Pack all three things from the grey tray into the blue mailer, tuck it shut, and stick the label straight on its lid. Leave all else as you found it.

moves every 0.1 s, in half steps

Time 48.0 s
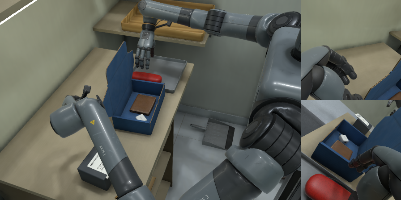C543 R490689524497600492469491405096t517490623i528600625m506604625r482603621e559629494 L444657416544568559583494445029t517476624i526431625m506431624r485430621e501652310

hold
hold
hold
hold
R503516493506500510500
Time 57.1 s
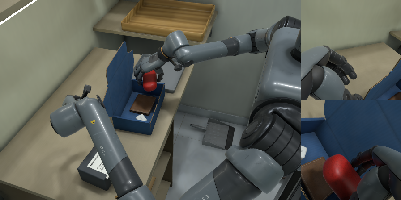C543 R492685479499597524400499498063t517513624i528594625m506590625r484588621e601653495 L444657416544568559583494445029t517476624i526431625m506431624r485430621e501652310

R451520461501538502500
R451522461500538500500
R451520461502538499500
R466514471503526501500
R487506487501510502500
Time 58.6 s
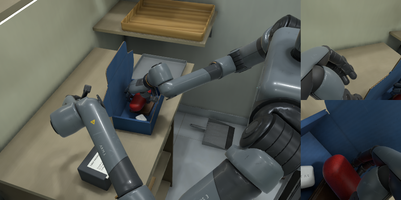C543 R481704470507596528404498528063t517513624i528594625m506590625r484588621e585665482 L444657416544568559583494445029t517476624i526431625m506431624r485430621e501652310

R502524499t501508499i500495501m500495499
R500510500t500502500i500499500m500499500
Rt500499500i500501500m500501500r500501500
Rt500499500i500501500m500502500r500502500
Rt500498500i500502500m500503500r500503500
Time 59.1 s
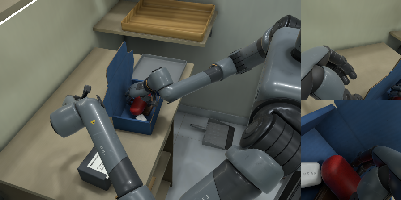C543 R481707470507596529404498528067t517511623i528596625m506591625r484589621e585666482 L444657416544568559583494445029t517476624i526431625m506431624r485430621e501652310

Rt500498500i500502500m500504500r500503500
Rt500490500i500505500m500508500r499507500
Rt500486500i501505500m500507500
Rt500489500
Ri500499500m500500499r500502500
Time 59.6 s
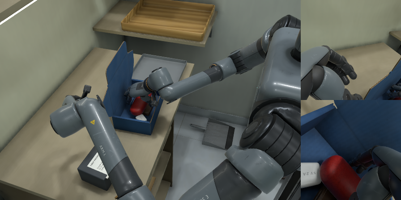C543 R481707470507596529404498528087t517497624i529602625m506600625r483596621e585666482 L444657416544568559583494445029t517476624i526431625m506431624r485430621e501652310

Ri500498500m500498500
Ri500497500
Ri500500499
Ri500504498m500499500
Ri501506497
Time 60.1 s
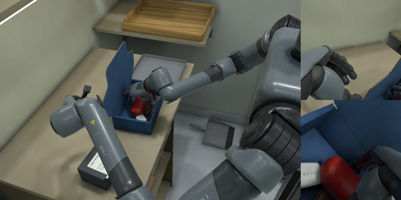C543 R481707470507596529404498528083t517497624i528596627m506597625r483597621e585666482 L444657416544568559583494445029t517476624i526431625m506431624r485430621e501652310

R500498500i501507496
R498490501i501505498
R496478500i500501499
R497466499i500497500
R499454503497500502500t500504500i499494500m500496500r500497500
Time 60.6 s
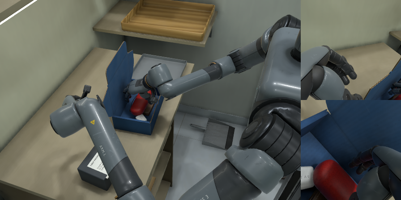C543 R480702470506596529404498528084t517497624i528598625m506597625r483597621e584665482 L444657416544568559583494445029t517476624i526431625m506431624r485430621e501652310

R505442513488500503500t500510500i499490500m500491500r501491500
R508438525478498506500t500512500i499488500m500488500r501489500e523482526
R512444535471498510500t500511500i499488500m500488500r501489500e537482527
R514452538465498512500t500511500i499488500m500488500r501489500e544486523
R514456538463498513500t500511500i499488500m500488500r501488500e545488520
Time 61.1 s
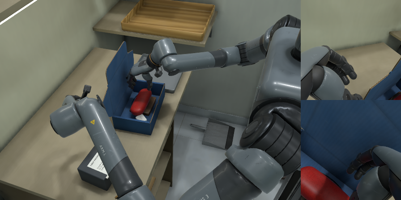C543 R482687477499600505404497527051t517513624i527581625m506580625r484581621e591661488 L444657416544568559583494445029t517476624i526431625m506431624r485430621e501652310

R512456539462498514500t500510500i499488500m500488500r501488500
R512456539462496514500t500509500i499493500m500495500r500495500
R513458541463496513500t500503500i500495500m500495500r501494500 L501502502
R512458539464498514500t500503500i500497500 L508510509500496500500
R510460540464498514500t500499500i500499500m500499500 L512518516500494500500
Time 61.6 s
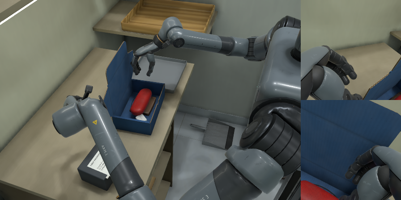C543 R485676486487595471403494525032t517522624i526570625m506570625r485570621e601658491 L444659417543568560584494447029t517476624i526431625m506431624r485430621e502653310

R509460539463498513500t500505499i500497499m500498499 L514520520500492500500
R507464535463498513500t500502500i500499500m500499500 L514522520500492500500
R504466535463496513500t500505499i500497500m500498500 L514522520500494500500
R502468534463496513500t500499500i500501500m500500501 L515518517500494500500
R500470531462498514500t499500500 L508508509
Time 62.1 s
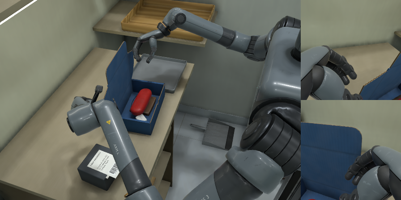C543 R486666495478577440403491524027t517525623i525568624m506569625r485569621e602658492 L448664422539568562587494452029t517476624i526431625m506431624r485430621e504657311

R498470532462498514500i500501500m500501500
R492464537463496513500
R483458542463496513500 L500502500
R475460540463498513500
R470468536463498513500
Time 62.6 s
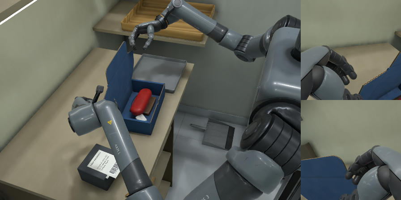C543 R482655504472549417404488525028t516525623i526569624m506569625r485569621e593657491 L448664423539568562588494452029t517476624i526431625m506431624r485430621e504657312

R466472532465496512500
R464474529465496512500
R462474530463498513500
R466480525468498512500
R480488514482500506500
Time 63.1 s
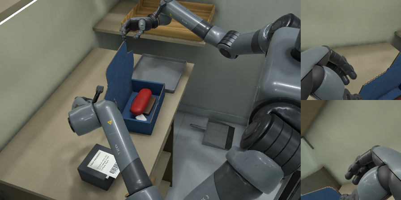C543 R472648511472518406404486526028t516525623i526569624m506569625r485569621e576652491 L448664423539568562588494452029t517476624i526431625m506431624r485430621e505657312

hold
hold
R502500499500500500500
R500500500
hold
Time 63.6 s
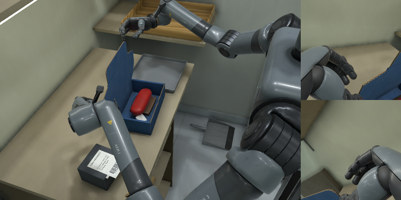C543 R472647511472517406404486526028t516525623i526569624m506569625r485569621e575651491 L448664423539568562587494452029t517476624i526431625m506431624r485430621e504657312

hold
hold
R502498499 L502498499
Re501510502 L500498500e497506499
Re502518503 L500498500e493514500
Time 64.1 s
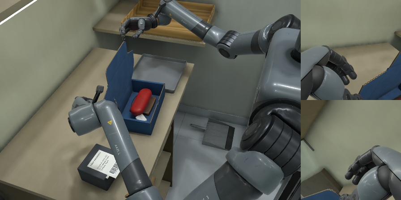C543 R473647511472517406404486526028t516525623i526569624m506569625r485569621e575652491 L448664422539568562587494452029t517476624i526431625m506431624r485430621e504657312

Re503524505 Le491520501
Re501526506 Le489522502
Re501528506 Le489524502
R500498500e500528504 Le489522502
Re500522504 L500500500e491518501
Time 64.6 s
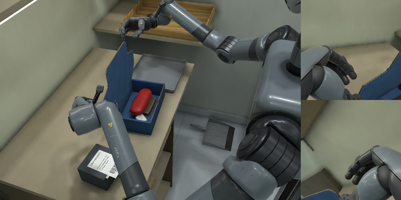C543 R472647511472517406405486526028t516525623i526569624m506569625r485569621e576659492 L448664422539568562588494452029t517476624i526431625m506431624r485430621e502663312

R500500500e499516503 Le494514501
hold
hold
hold
hold
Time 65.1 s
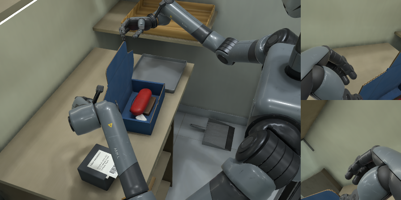C543 R472647511472517406404486526028t516525623i526569624m506569625r485569621e575661493 L448664423539568562587494452029t517476624i526431625m506431624r485430621e501665312

R491504473500502500500
R480508447500504500500
R479510438
R483508445
R488508456
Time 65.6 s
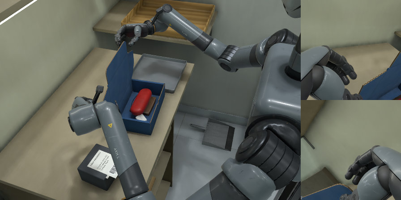C543 R468649499470517406405486528028t516525623i526569624m506569625r485569621e578667489 L448664422539568562587494452029t517476624i526431625m506431624r485430621e501665312

R491508470
R495502484
hold
hold
Rt501502500i500498500m500497500r500496500
Rt501505500i500496500m500495500r501494500
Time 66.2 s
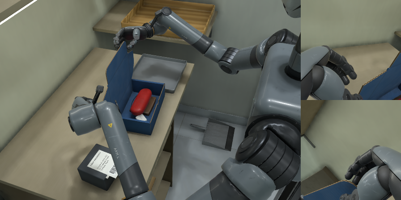C543 R467650496470517406405486528026t517526623i525568624m506568625r486567621e578669487 L448664423539568562587494452029t517476624i526431625m506431624r485430621e501665312

Ri500496500m500495500
Rt500504500i500496500m500495500r501494500
R500500500t500503500i500496500m500495500r501494500
Rt500503500i500496500m500495500r501494500
Rt500503500i500496500m500495500r501494499
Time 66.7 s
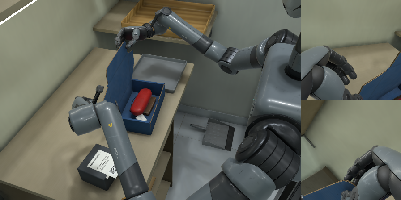C543 R467650496470517406405486528013t517531623i525562625m506560625r486558621e578669487 L448664423539568562587494452029t517476624i526431625m506431624r485430621e501665312

Rt500504500i500495500m500495500r501494499
Rt500504500i500495500m500495500r501494500
Rt500504500i500495500m500494500
Rt500504500i500495500m500495500
Rt500504500i500495500
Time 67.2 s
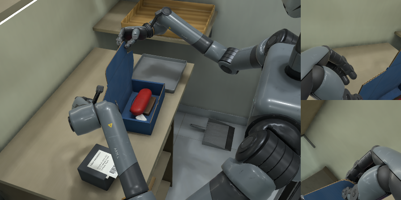C543 R467650496470517406405486528001t517536624i524555625m506553625r487551621e578669487 L448664423539568562587494452029t517476624i526431625m506431624r485430621e501665312

Rt500501500i500497500
Rt501515494i499492496m500495497r500497500
Rt504530486i499484492m500491495
Rt506540477i498478488m500488493
Rt506538478i498478488m500488493r501493496
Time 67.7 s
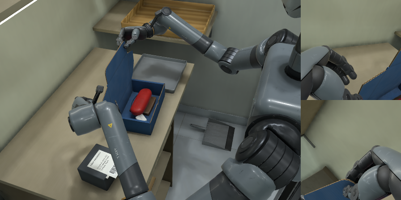C543 R467650496470517406405486528000t517539623i524553624m506551624r487550622e578669487 L448664422539568562587494452029t517476624i526431625m506431624r485430621e501665312

R503500501502500503500i498477488m500487493r501492496
R514502496505500516500
R526504494509500530500r500494497
R528504493512500535500
R524506493513498537500
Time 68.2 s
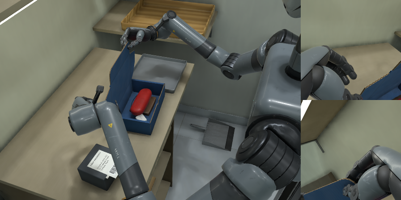C543 R472650494466517407410465527000t517540622i524554625m506551624r487547620e580674484 L448664422539568562587494452029t517476624i526431625m506431624r485430621e501665312

R522506494513498537500
R522508494513498537500i498475487
R522508494513496537500
R521508492513496537500i498474486r500498499
R521510492514498538500
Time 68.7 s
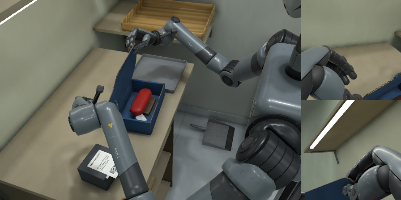C543 R478651493462515409427434520000t519540623i524555625m506549624r488545619e579678478 L448664423539568562587494452029t517476624i526431625m506431624r485430621e501665312

R519510493514498538500r500500501
R519512493514496536500m500490494r500498499
R518514494514496536500
R513514495515496537500
R511516496517496536500t502536479i498471485m500491495
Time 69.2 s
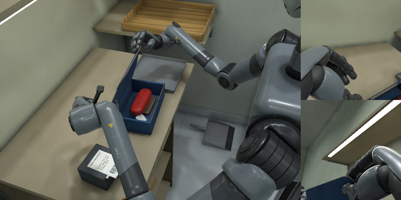C543 R483653492459512410453412509000t520541622i524557625m506548623r488543618e575679474 L448664422539568562587494452029t517476624i526431625m506431624r485430621e501665312

R507518496519496535500
R503520498518496534500
R501522497518498534500
R499524498519498533500t501535480i498471484
R495526499522498529500
